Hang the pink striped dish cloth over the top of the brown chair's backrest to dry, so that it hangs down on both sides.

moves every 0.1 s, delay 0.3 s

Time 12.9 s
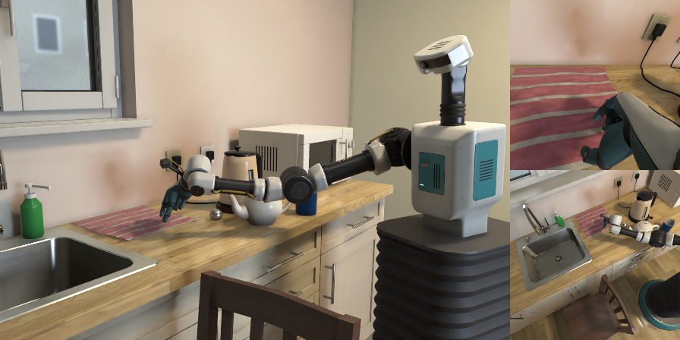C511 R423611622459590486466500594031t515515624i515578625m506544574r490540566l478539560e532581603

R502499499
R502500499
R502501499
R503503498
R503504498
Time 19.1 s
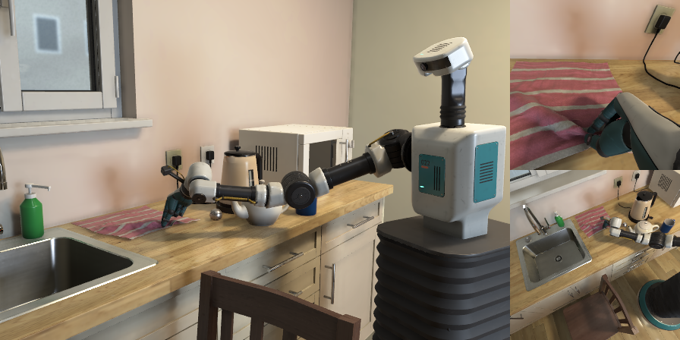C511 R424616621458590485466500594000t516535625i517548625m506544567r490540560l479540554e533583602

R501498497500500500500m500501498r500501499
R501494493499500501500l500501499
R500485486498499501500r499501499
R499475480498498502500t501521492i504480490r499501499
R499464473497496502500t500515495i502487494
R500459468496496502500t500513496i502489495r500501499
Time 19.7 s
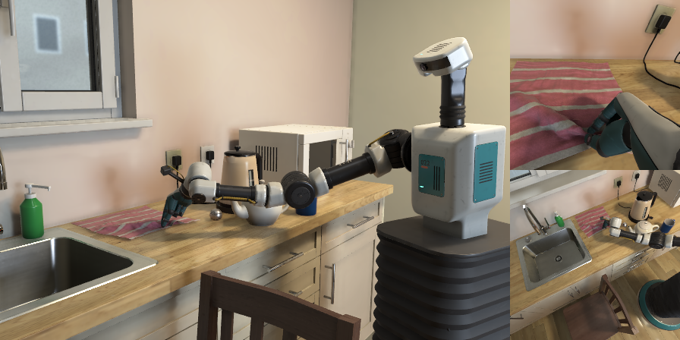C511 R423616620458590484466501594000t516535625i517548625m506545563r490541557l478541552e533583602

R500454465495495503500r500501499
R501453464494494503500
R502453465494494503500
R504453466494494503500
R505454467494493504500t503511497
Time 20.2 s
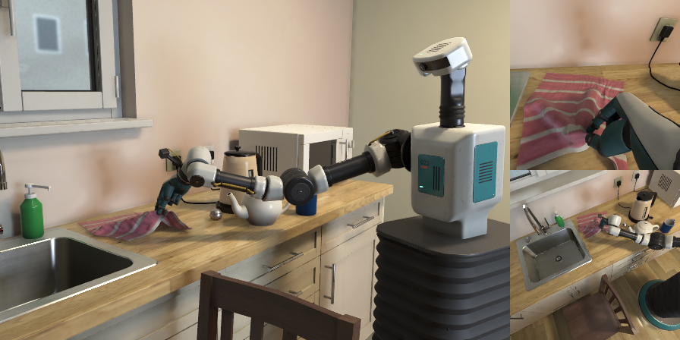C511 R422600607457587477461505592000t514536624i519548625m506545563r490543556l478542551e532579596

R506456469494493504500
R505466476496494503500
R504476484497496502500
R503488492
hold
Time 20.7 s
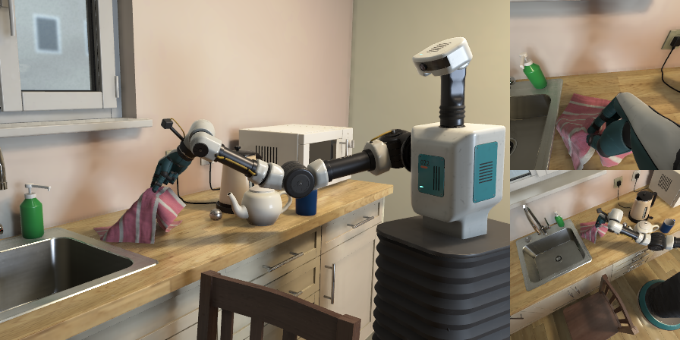C511 R423579590455581463450511586000t513536624i517549625m506545563r490543556l478542551e531572590

hold
hold
hold
hold
R504497500
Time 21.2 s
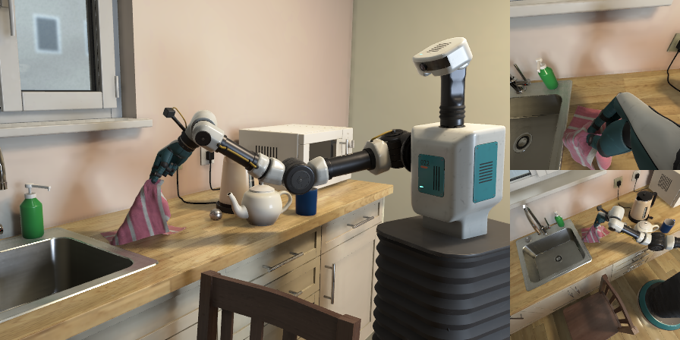C511 R424573585455580460447513584000t513536624i517549625m506545563r490543556l478542551e530570588

hold
hold
hold
hold
hold
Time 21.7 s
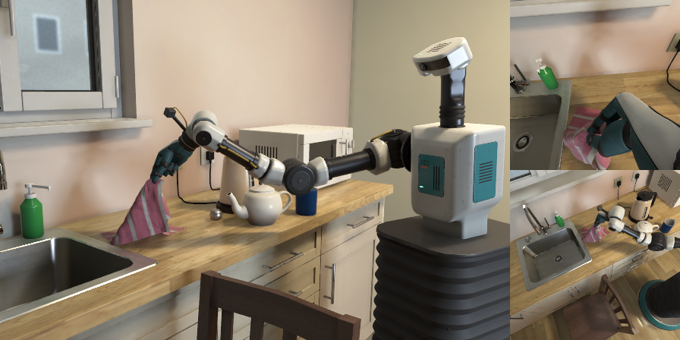C511 R424572585455580460447513584000t513536624i517549625m506545563r490543556l478542551e530570588

hold
hold
hold
hold
hold
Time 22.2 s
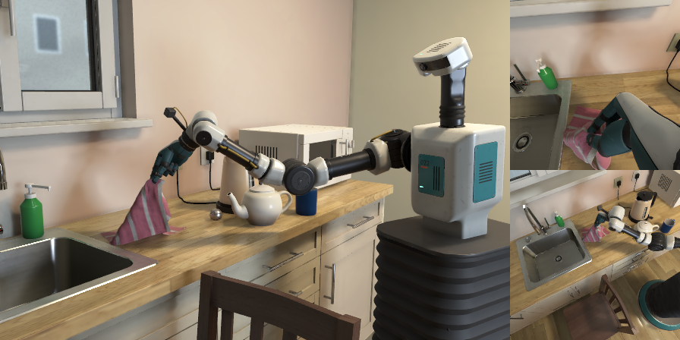C511 R424572585455580460447513584000t513536624i517549625m506545563r490543556l478542551e530570588

hold
hold
hold
hold
hold
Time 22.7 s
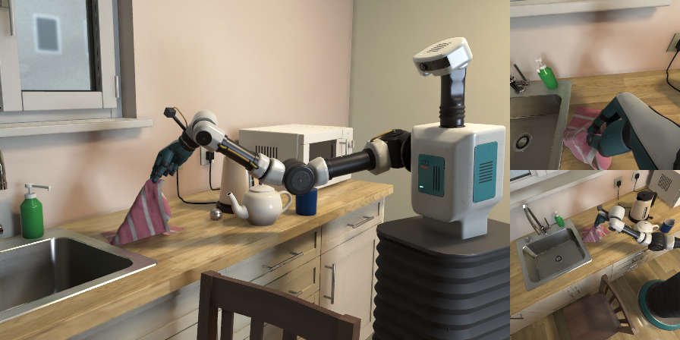C511 R424572585455580460447513584000t513536624i517549625m506545563r490543556l478542551e530570588

hold
hold
hold
hold
hold
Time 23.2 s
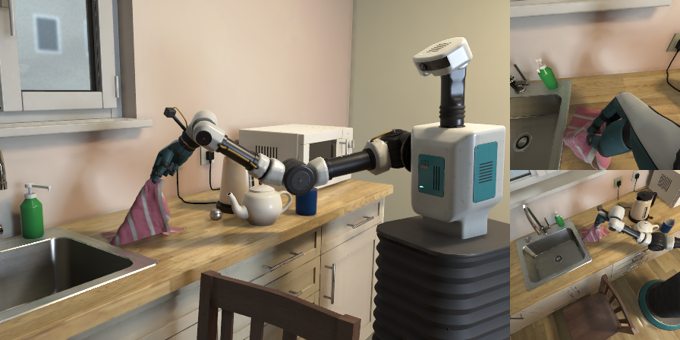C511 R424572585455580460447513584000t513536624i517549625m506545563r490543556l478542551e530570588

hold
hold
hold
hold
hold
hold
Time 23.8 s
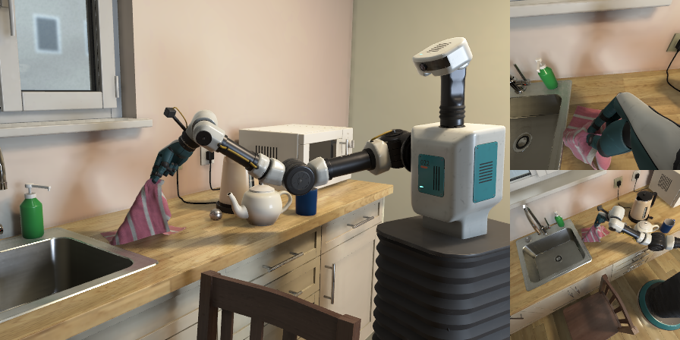C511 R424572585455580460447513584000t513536624i517549625m506545563r490543556l478542551e530570588

R503492494499498501500
R505485488498497502500t503510497i502489496
R508474478496493503500t503509497i502490496
R510467470494490504500t503509498r500500501
R513460464492487505500i501492497m500500501l500500501
R515459462492485505500t502510497i500493497
R517458462493484505500t502508498m500499502r500500501l501499501
R519460460494484505500i501493497l501499501
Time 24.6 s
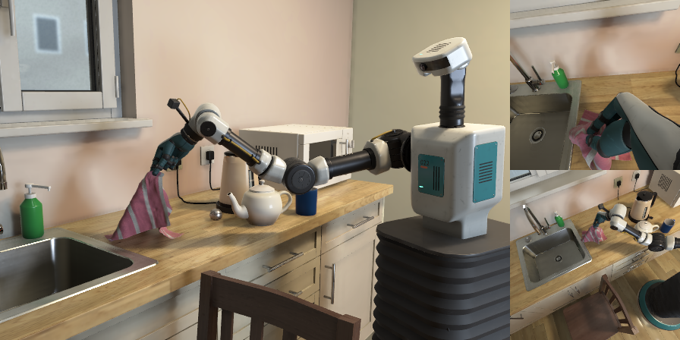C511 R426564578456576452440515579000t513535625i518547624m506545563r490543556l478542551e531569586

R521463459494483505500
R522466458495482505500r500500501
R524470456495481505500
R525474456496481505500m500500501
R526481455497480504500
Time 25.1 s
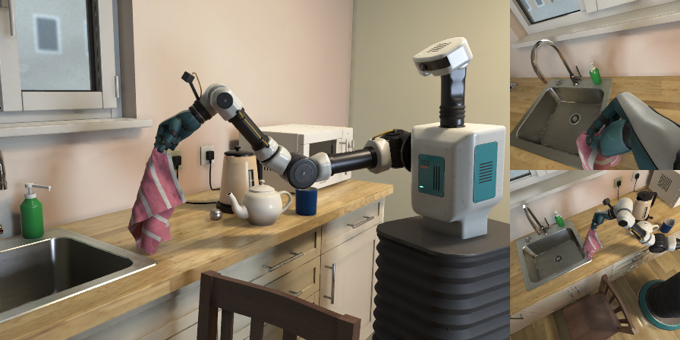C511 R434545558465566433421517558000t513534625i518547624m506544565r490543557l478541552e531564581

R527486454498480504500l500500501
R528490454498480503500
R528493454499480503500
R529495455499480503500
R530497455499480504500r500499500
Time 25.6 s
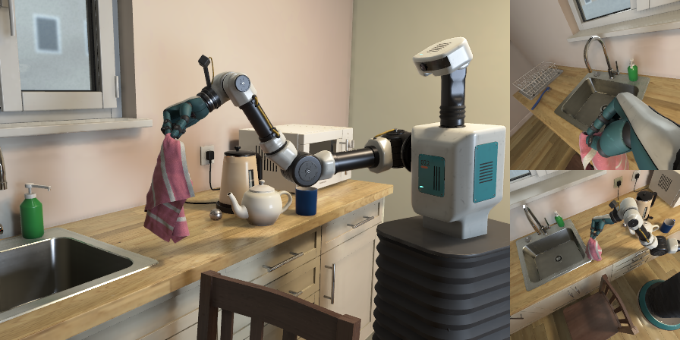C511 R447534536485560421405513529000t513534625i518546624m506544566r490542558l478541553e533562575

R532499455499480504500
R532500455499480503500
R533501456499480503500
R533501457498481504500
R533502460498483504500
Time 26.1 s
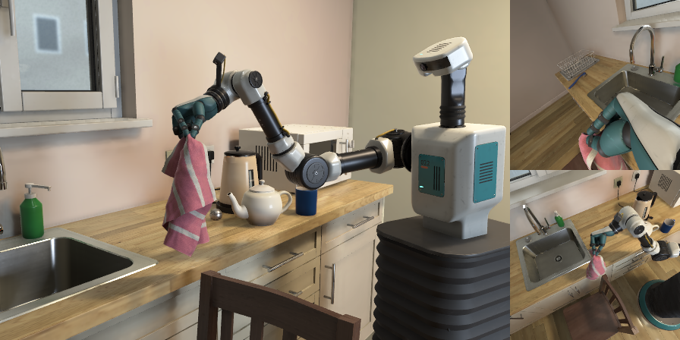C511 R462533513508558419400508495000t512534625i518546624m506544566r490542559l478541553e537562567

R529502465498485503500
R522501475499489502500
R515501485499493501500
R508499493500496501500
hold
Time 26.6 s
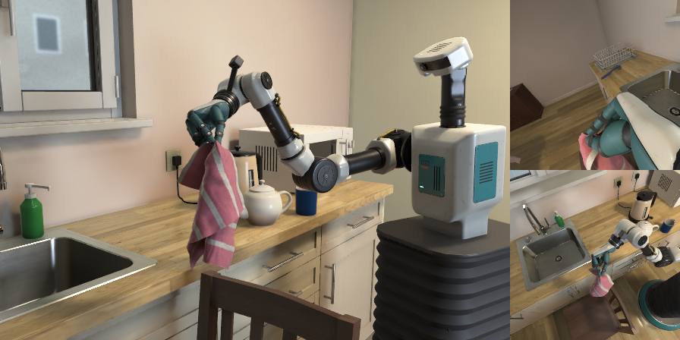C511 R478534493529557424406502465000t512535625i518546624m506544566r490542559l478541553e541563560

hold
hold
hold
hold
hold
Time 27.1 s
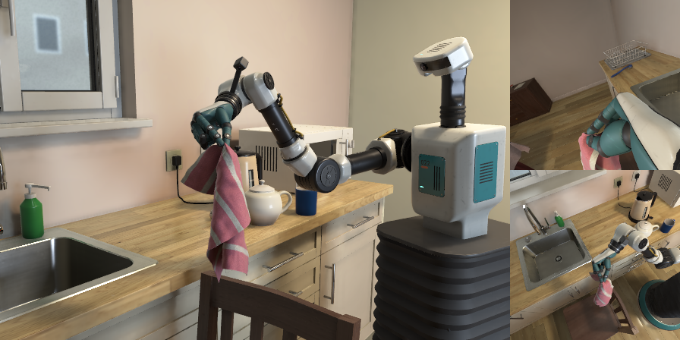C511 R481535489534558426409500458000t512535625i518546624m506544566r490542559l478541553e542563558

hold
hold
hold
hold
hold
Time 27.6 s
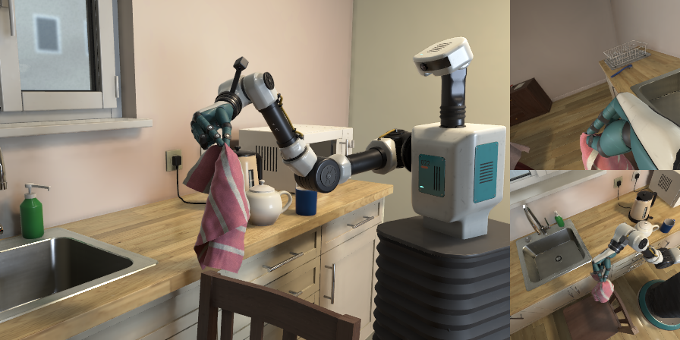C511 R481535489534558426409500458000t512535625i518546624m506544566r490542559l478541553e542563558

hold
hold
hold
hold
hold
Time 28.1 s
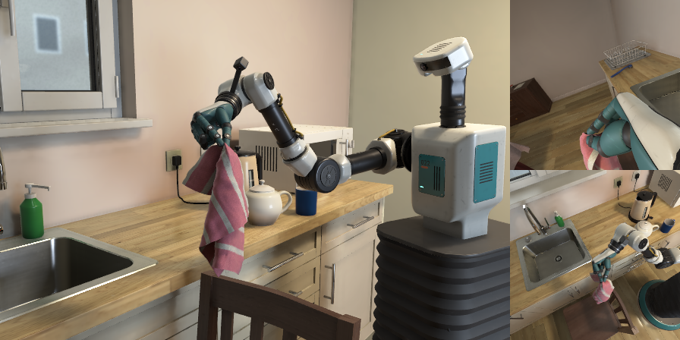C511 R481535489534558426409500458000t512535625i518546624m506544566r490542559l478541553e542563558

hold
hold
hold
hold
hold
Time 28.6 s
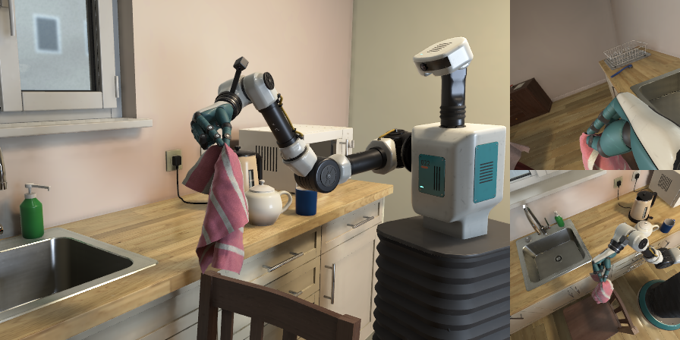C511 R481535489534558426409500458000t512535625i518546624m506544566r490542559l478541553e542563558

hold
hold
hold
hold
hold
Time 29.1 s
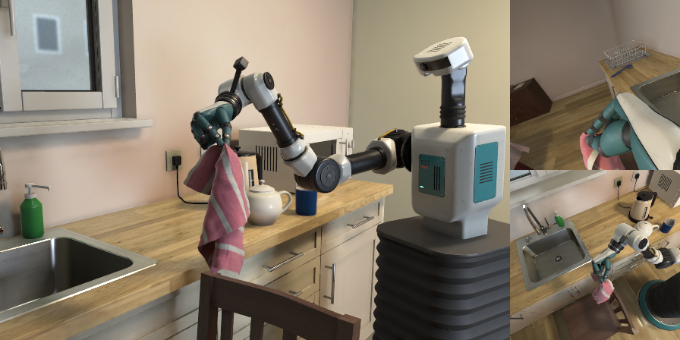C511 R481535489534558426409500458000t512535625i518546624m506544566r490542559l478541553e542563558

hold
hold
hold
hold
hold
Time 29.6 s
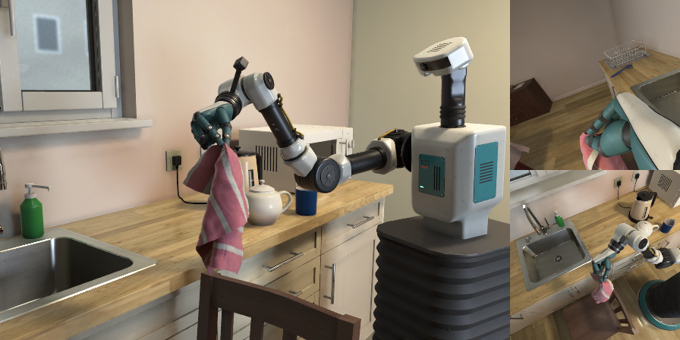C511 R481535489534558426409500458000t512535625i518546624m506544566r490542559l478541553e542563558

hold
hold
hold
hold
hold
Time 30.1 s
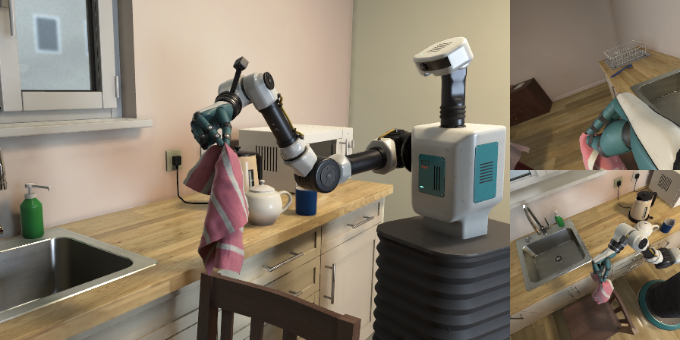C511 R481535489534558426409500458000t512535625i518546624m506544566r490542559l478541553e542563558

hold
hold
hold
hold
hold
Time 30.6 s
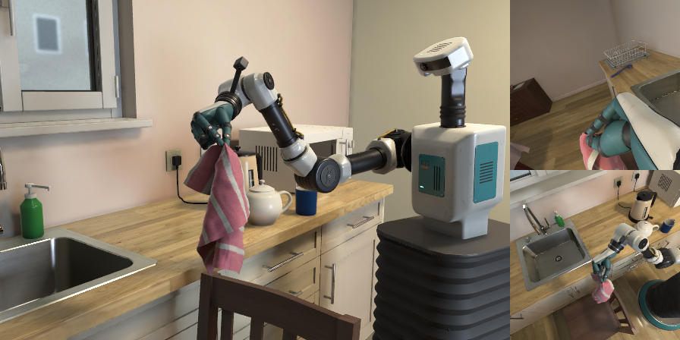C511 R481535489534558426409500458000t512535625i518546624m506544566r490542559l478541553e542563558

hold
hold
hold
hold
hold
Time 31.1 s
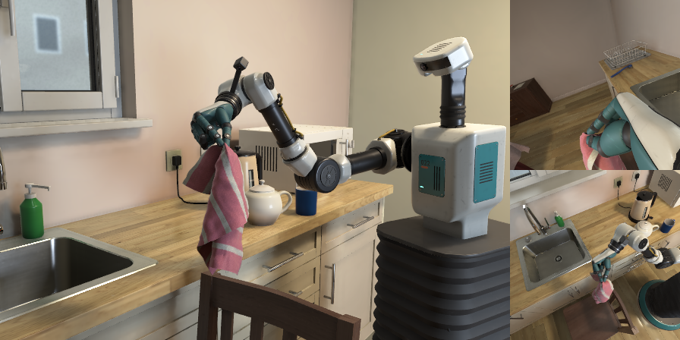C511 R481535489534558426409500458000t512535625i518546624m506544566r490542559l478541553e542563558

hold
hold
hold
hold
hold
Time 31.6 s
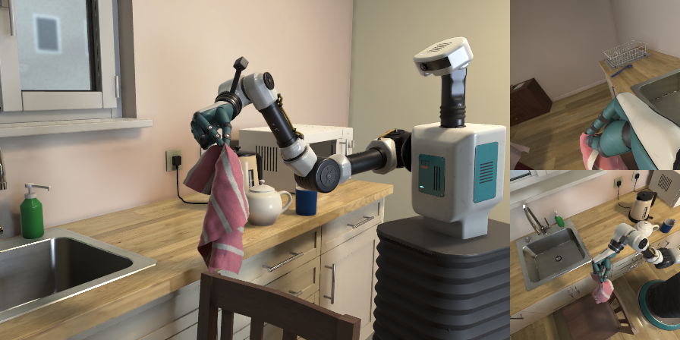C511 R481535489534558426409500458000t512535625i518546624m506544566r490542559l478541553e542563558

hold
hold
hold
hold
hold
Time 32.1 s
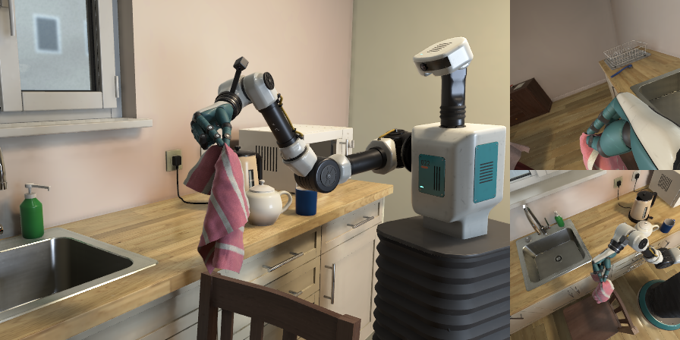C511 R481535489534558426409500458000t512535625i518546624m506544566r490542559l478541553e542563558

hold
hold
hold
hold
hold
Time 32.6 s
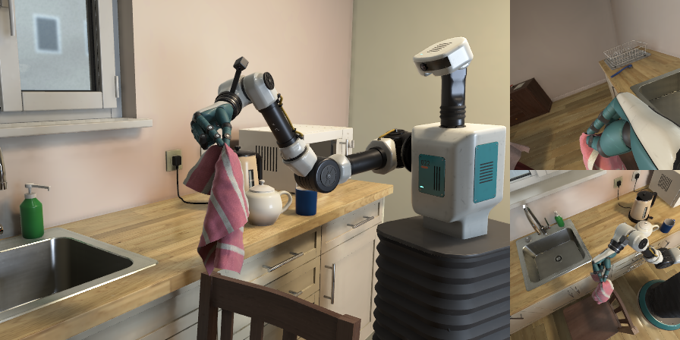C511 R481535489534558426409500458000t512535625i518546624m506544566r490542559l478541553e542563558

R505507498
R508516495500499500500
R512527491500498500500
R514534489500497500500
R517543487500496500500
R520549486500495500500
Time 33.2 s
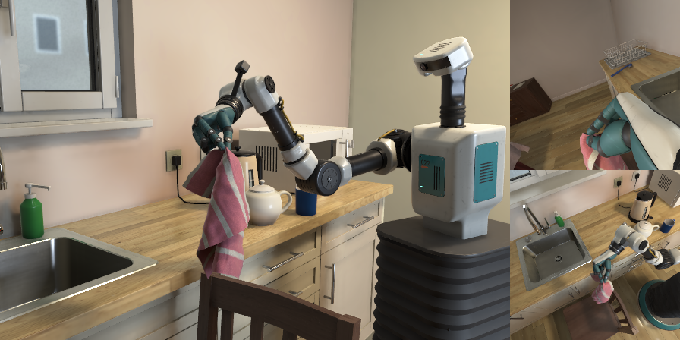C511 R482538489534558426409500458000t512535625i518546624m506544566r490542559l478541553e543566558

R522551487500495500500
R523551489500495500500
R524545496500495500500
R527540503500495500500
R530533515500495500500
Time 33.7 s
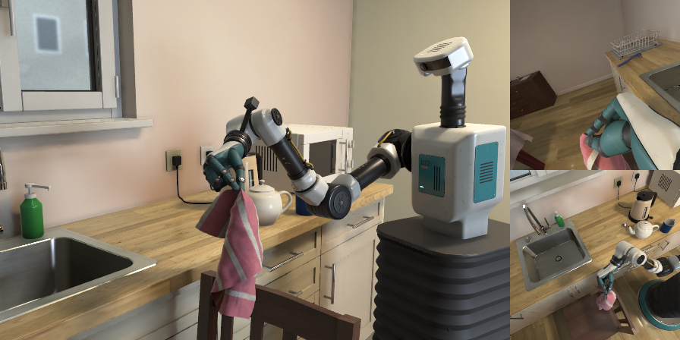C511 R490560483539557428412500452000t512535625i518546624m506544566r490542559l478541553e551583555

R533528523500495500500
R534524531500495500500i501494498
R535522535500494500500t504511497i501493497m500500499r500501499l501500499
R533522537500494500500t504512497i501492497
R532524536501495500500t504513496i501490495m500501498r500501498l500501498
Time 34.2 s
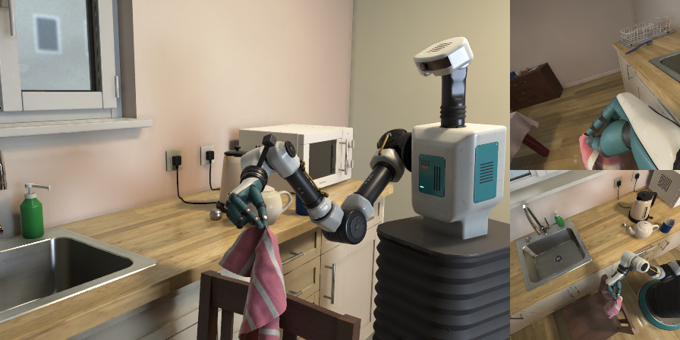C511 R503579487545557431416500446000t512535625i518546624m506544566r490542559l478541553e562600558

R529527534501495500500t504514496i502488495
R526529531t505515495i503487494m500501498
R522533526500496499500
R518537521t504513496i502488495r500501499
R513542515500498500500t504509498i502492497
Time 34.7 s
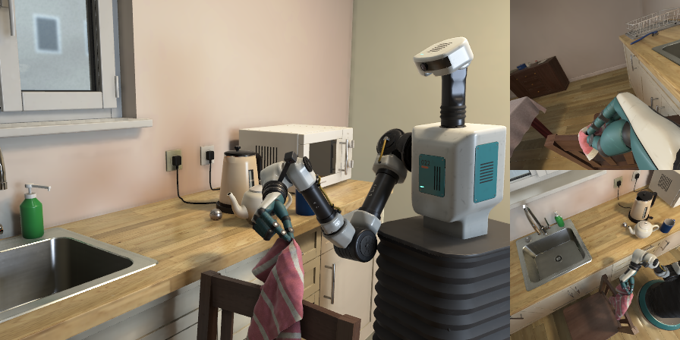C511 R519592504549558435420500439000t512536624i517548624m506545564r490543557l478542552e573617570

R509544510t504507498i501493497m500499501r500500501
R506545505m500499502l501499501
R504544501r500499502
R502542496i501495498m500500502l501499502
R499540491
